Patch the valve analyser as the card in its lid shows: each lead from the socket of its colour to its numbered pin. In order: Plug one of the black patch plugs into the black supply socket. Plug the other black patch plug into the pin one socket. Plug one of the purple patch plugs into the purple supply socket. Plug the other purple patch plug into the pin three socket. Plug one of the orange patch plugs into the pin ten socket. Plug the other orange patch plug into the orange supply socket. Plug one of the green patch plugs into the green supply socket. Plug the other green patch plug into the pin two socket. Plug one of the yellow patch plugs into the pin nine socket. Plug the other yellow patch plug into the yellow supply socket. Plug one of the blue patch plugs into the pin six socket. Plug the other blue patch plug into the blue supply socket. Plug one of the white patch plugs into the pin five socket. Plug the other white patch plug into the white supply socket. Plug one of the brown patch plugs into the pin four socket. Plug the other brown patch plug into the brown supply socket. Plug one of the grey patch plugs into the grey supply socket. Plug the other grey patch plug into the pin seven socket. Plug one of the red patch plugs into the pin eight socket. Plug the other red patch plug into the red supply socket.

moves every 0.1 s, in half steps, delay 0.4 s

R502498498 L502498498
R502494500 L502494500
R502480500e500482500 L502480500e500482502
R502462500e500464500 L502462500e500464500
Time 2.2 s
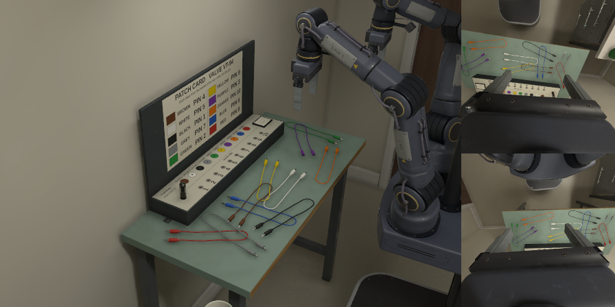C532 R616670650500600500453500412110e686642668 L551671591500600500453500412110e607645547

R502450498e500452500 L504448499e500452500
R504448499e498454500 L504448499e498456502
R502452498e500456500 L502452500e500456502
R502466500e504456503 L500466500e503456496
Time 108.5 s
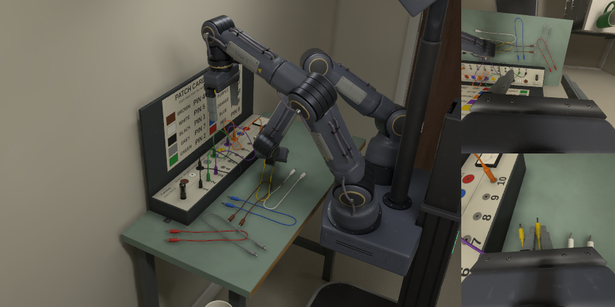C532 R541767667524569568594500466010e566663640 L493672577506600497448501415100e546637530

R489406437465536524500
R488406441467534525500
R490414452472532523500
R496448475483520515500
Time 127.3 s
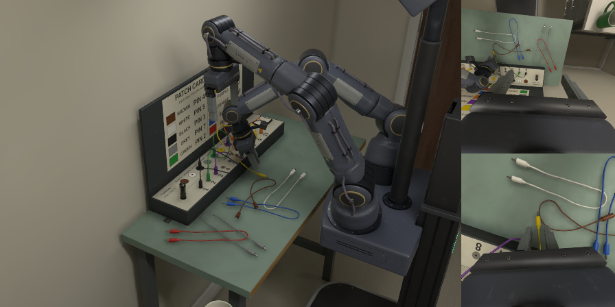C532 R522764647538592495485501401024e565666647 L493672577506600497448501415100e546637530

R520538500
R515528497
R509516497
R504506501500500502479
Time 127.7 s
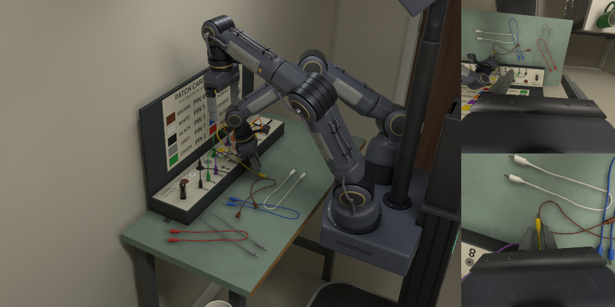C532 R524769647537593494486500401021e564667647 L493672577506600497448501415100e546637530

hold
hold
hold
R502496500
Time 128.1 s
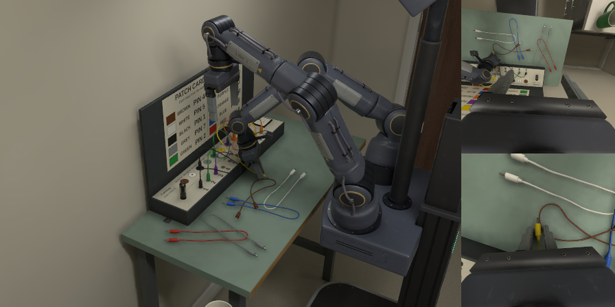C532 R526775647537593494486500401015e563668648 L493672577506600497448501415100e546637530

R502482500501502504500
R502462498503504509500
R506428499503506517500
R509404497504508525500
R513386496507512532500
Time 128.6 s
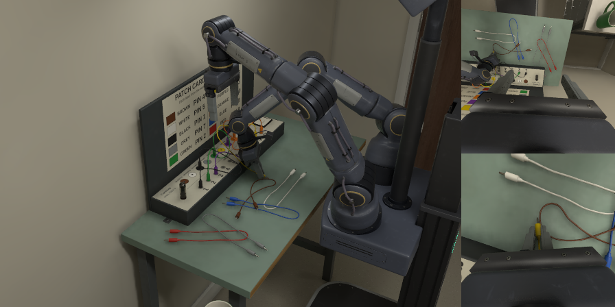C532 R526775647537593494486499401011e564668648 L493672577506600497448501415100e546637530

R511382496508512536500
R493384507509514540500
R470396523510516544500
R437422544512518545500
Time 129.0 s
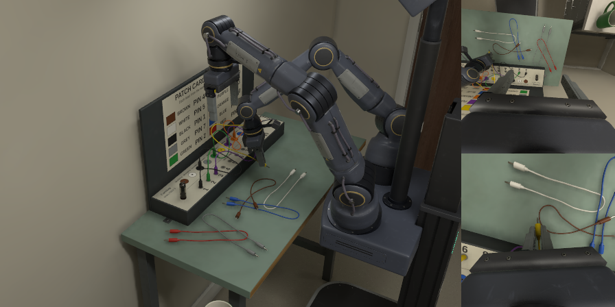C532 R527759647523597495481500402011e573656648 L493672577506600497448501415100e546637530

R412448560515516543500
R397466569515514539500
R392474572517514540500
R394484571519514542500
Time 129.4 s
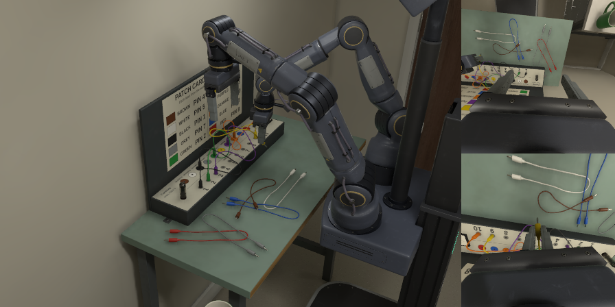C532 R523737649493600501471499404011e593639646 L493672577506600497448501415100e546637530

R398496570521516544500
R426538552521516542500
R456580529521516540500
R484596509518512534500
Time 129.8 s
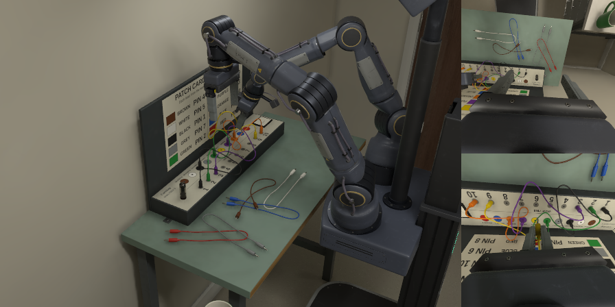C532 R502730663467593514461500408011e592639646 L493672577506600497448501415100e546637530

R498586502514508525500
R504568501508504514500
R504548503505502507500
R504526503
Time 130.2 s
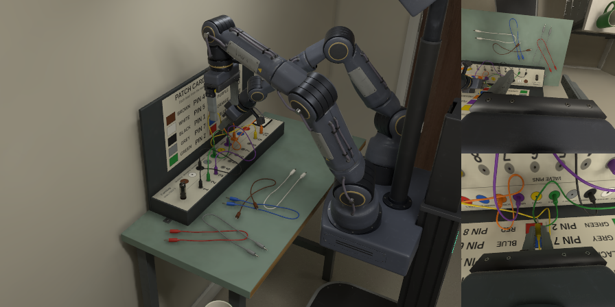C532 R489740672445578531451500413011e582645638 L493672577506600497448501415100e546637530

R504510501
hold
hold
R502504498
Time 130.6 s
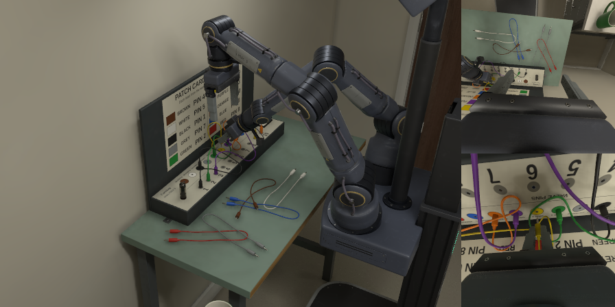C532 R488753672439570537449500414011e572655623 L493672577506600497448501415100e546637530

R502512500
R502518500
R502520500500500502500
R502520500
R504520499
